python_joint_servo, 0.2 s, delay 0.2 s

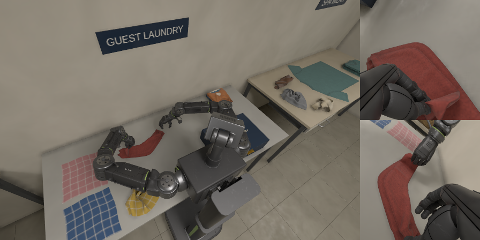R joints 83 30 -90 96 87 -51 -6, 518 11 151, 0 0 -100, 34 94 0, 37, tips 13 15 105, 18 64 105, 3 64 105, -11 65 102, -23 66 92. L joints 90 52 -111 80 111 -63 -85, 535 302 66, 16 32 -93, 22 91 35, 0, tips 12 -33 105, 19 -42 105, 3 -40 105, -10 -38 102, -23 -40 92. Torso joints 716. Base. Camera -147 306 1116, 54 -34 -77, -48 -88 5
right.servo_j([1.457, 0.525, -1.564, 1.672, 1.524, -0.887, -0.097])
right.gripper.move(0.037)
right.move_thumb(0.013, 0.015, 0.105)
right.move_index(0.018, 0.064, 0.105)
right.move_middle(0.003, 0.064, 0.105)
right.move_ring(-0.011, 0.065, 0.102)
right.move_little(-0.023, 0.066, 0.092)
left.servo_j([1.576, 0.899, -1.933, 1.401, 1.933, -1.100, -1.476])
left.gripper.move(0.000)
left.move_thumb(0.012, -0.033, 0.105)
left.move_index(0.019, -0.042, 0.105)
left.move_middle(0.003, -0.040, 0.105)
left.move_ring(-0.010, -0.038, 0.102)
left.move_little(-0.023, -0.040, 0.092)
torso.move(0.716)
base.move(0.000, 0.000, 0.000)

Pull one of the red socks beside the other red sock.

right.move_thumb(0.013, 0.014, 0.104)
left.servo_j([1.640, 0.789, -2.035, 1.590, 1.642, -1.086, -1.172])
left.move_thumb(0.020, -0.076, 0.072)
left.move_index(0.014, -0.014, 0.089)
left.move_middle(0.004, -0.027, 0.097)
